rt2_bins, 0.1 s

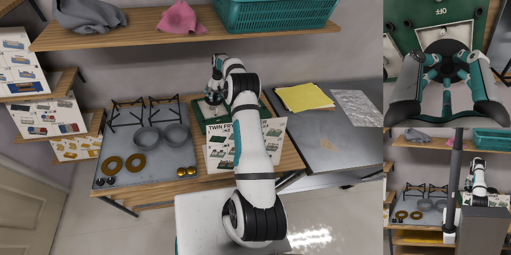R 773 -77 166, -1 0 -100, 81 59 0, 48, tips 0 -31 146, 30 -10 146, 18 26 146, -20 26 146, -29 -9 146. Base. Camera 19 176 896, 58 -8 -81, -14 -99 0

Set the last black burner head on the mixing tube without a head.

0 128 127 127 128 128 128 202 128 128 128 128 128 128 128 128 128 128 128 128 128 128 128 128 128 128
